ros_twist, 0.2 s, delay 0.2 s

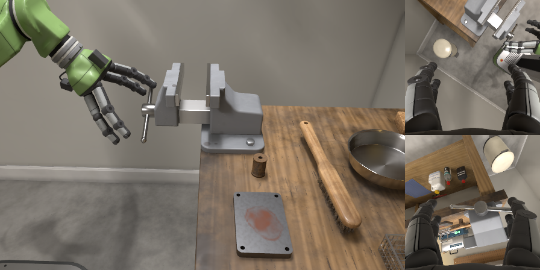R 438 123 958, 67 0 -74, 22 96 20, 126, tips 18 -74 147, 18 74 147, -18 75 146, -18 -74 147. L 534 348 1171, 13 -17 -98, -82 -57 -1, 126, tips 18 74 147, 18 -74 147, -18 -74 147, -18 74 147. Camera 594 -474 1330, -2 81 -59, 100 3 1

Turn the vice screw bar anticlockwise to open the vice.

right_twist: {linear: {x: -0.001, y: 0.001, z: -0.003}, angular: {x: 0.00, y: 0.00, z: 0.00}}
right_gripper: {position: 0.126}
right_thumb: {thumb_x: 0.000, thumb_y: 0.000, thumb_z: 0.000}
right_index: {index_x: 0.000, index_y: 0.000, index_z: 0.000}
right_middle: {middle_x: 0.000, middle_y: 0.000, middle_z: 0.000}
right_ring: {ring_x: 0.000, ring_y: 0.000, ring_z: 0.000}
left_twist: {linear: {x: 0.000, y: 0.002, z: 0.000}, angular: {x: 0.00, y: 0.00, z: 0.00}}
left_gripper: {position: 0.126}
left_thumb: {thumb_x: 0.000, thumb_y: 0.000, thumb_z: 0.000}
left_index: {index_x: 0.000, index_y: 0.000, index_z: 0.000}
left_middle: {middle_x: 0.000, middle_y: 0.000, middle_z: 0.000}
left_ring: {ring_x: 0.000, ring_y: 0.000, ring_z: 0.000}
